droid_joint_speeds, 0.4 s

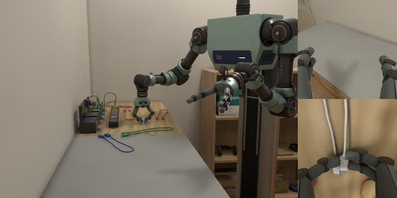R joints -11 44 110 37 -98 41, 353 -430 814, -6 -11 -99, 89 -46 0, 9, tips 0 -20 130, 12 5 131, -12 7 132. L joints -9 -1 137 0 -62 90, 532 235 1035, 91 0 -41, 0 -100 0, 126, tips 0 75 145, 12 -74 147, -12 -74 147. Torso joints 736. Base. Camera 1267 952 1228, -56 -81 -17, -82 57 -1

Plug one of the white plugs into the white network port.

[0.00, -0.07, -0.05, -0.08, 0.03, -0.05, 1.00, 0.000, 0.000, 0.000, 0.000, 0.000, 0.000, 0.000, 0.000, 0.000, 0.00, 0.00, 0.00, 0.00, 0.00, 0.00, 0.00, 0.000, 0.000, 0.000, 0.000, 0.000, 0.000, 0.000, 0.000, 0.000, 0.000, 0.000, 0.000, 0.000]
